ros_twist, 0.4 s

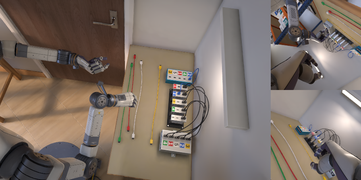R 545 -349 935, 16 -33 -93, 67 -66 34, 11, tips 15 28 124, 15 65 125, 6 43 74, -10 40 66, -22 39 60. L 634 -149 1078, 73 -67 11, 67 74 1, 11, tips 15 -29 124, 15 -65 126, 6 -43 74, -10 -40 66, -22 -39 59. Base. Camera 184 -506 2000, 38 15 -91, 45 -89 4

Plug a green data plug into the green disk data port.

right_twist: {linear: {x: 0.000, y: 0.000, z: 0.000}, angular: {x: 0.00, y: 0.00, z: 0.00}}
right_gripper: {position: 0.011}
right_thumb: {thumb_x: 0.000, thumb_y: 0.000, thumb_z: 0.000}
right_index: {index_x: 0.000, index_y: 0.000, index_z: 0.000}
right_middle: {middle_x: 0.000, middle_y: 0.000, middle_z: 0.000}
right_ring: {ring_x: 0.000, ring_y: 0.000, ring_z: 0.000}
right_little: {little_x: 0.000, little_y: 0.000, little_z: 0.000}
left_twist: {linear: {x: 0.000, y: 0.000, z: 0.000}, angular: {x: 0.00, y: 0.00, z: 0.00}}
left_gripper: {position: 0.010}
left_thumb: {thumb_x: 0.000, thumb_y: 0.000, thumb_z: 0.000}
left_index: {index_x: 0.000, index_y: 0.000, index_z: 0.000}
left_middle: {middle_x: 0.000, middle_y: 0.000, middle_z: 0.000}
left_ring: {ring_x: 0.000, ring_y: 0.000, ring_z: 0.000}
left_little: {little_x: 0.000, little_y: 0.000, little_z: 0.000}
cmd_vel: {linear: {x: -0.015, y: 0.045}, angular: {z: -0.330}}
